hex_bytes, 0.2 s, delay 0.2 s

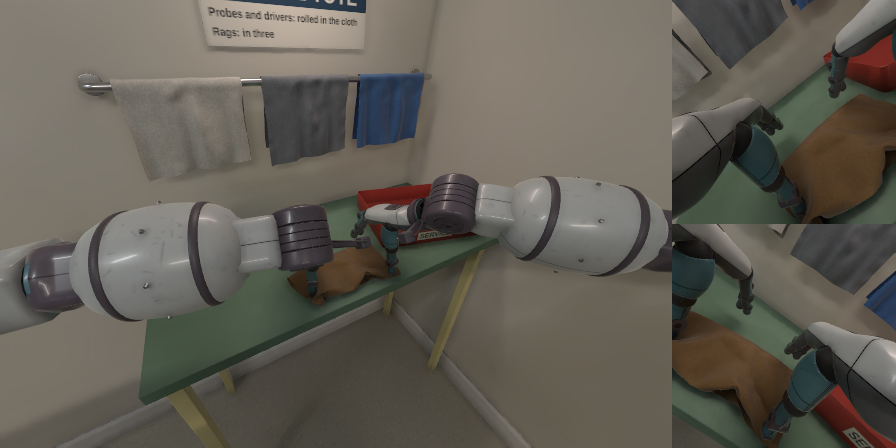R 96 403 503, -12 98 17, -55 -20 81, 119, tips 21 -14 152, 30 128 154, 6 130 155. L -71 401 447, -6 98 21, 27 22 -94, 119, tips 21 14 152, 30 -130 154, 5 -130 154. Base. Head -17 33. Camera 438, 0 54 84, 100 0 0

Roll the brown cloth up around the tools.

8018097D88008008000008008008008008008008008008008027EF7CD800800800000800800800800800800800800800800800800800800
